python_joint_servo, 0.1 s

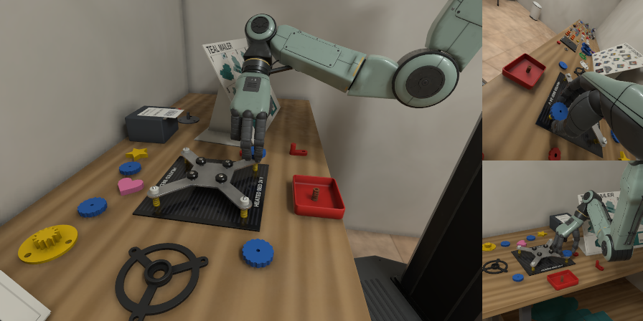R joints 35 12 95 39 -111 -89, 483 -142 61, 0 0 -100, 39 92 0, 43, tips 19 25 149, 31 87 150, 8 87 150, -13 48 79. Torso joints 664. Camera 611 375 317, -16 -86 -48, -99 17 2
arm.servo_j([0.614, 0.204, 1.660, 0.681, -1.933, -1.561])
arm.gripper.move(0.043)
arm.move_thumb(0.019, 0.025, 0.149)
arm.move_index(0.031, 0.087, 0.150)
arm.move_middle(0.008, 0.087, 0.150)
arm.move_ring(-0.013, 0.048, 0.079)
torso.move(0.664)

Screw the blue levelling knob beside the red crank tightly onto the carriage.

arm.servo_j([0.633, 0.098, 1.794, 0.656, -1.759, -1.288])
arm.gripper.move(0.027)
arm.move_thumb(0.020, 0.034, 0.147)
arm.move_index(0.030, 0.083, 0.149)
arm.move_middle(0.008, 0.084, 0.149)
arm.move_ring(-0.013, 0.049, 0.077)
